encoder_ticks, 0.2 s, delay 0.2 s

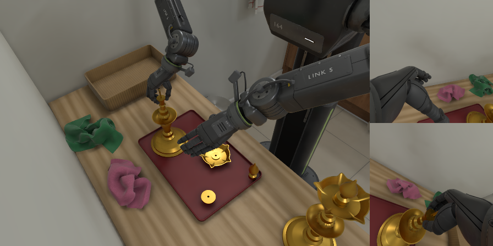R joints 98 43 -115 114 49 -73 103, 529 -173 1082, 0 2 -100, 94 -34 -1, 19, tips 12 23 104, 18 54 105, 3 55 105, -10 50 102, -23 51 92. L joints -56 144 38 110 35 -16 141, 572 79 1178, 6 -64 -77, -100 -9 0, 81, tips 13 10 103, 18 -89 104, 3 -89 105, -11 -90 102, -24 -88 86. Torso joints 881. Base. Camera 815 432 1696, -34 -57 -75, -80 59 -8
3167,2541,735,3351,2604,1216,3223,19,12,23,104,18,54,105,3,55,105,-10,50,102,-23,51,92,1413,3686,2481,3298,2443,1865,3649,81,13,10,103,18,-89,104,3,-89,105,-11,-90,102,-24,-88,86,881,0,0,2048

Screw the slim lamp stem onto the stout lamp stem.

3200,2489,698,3334,2644,1156,3341,4,14,31,102,18,47,103,3,52,104,-10,50,102,-23,51,92,1412,3683,2482,3300,2442,1863,3648,81,13,10,103,18,-89,104,3,-89,105,-11,-90,102,-24,-88,86,882,0,0,2048
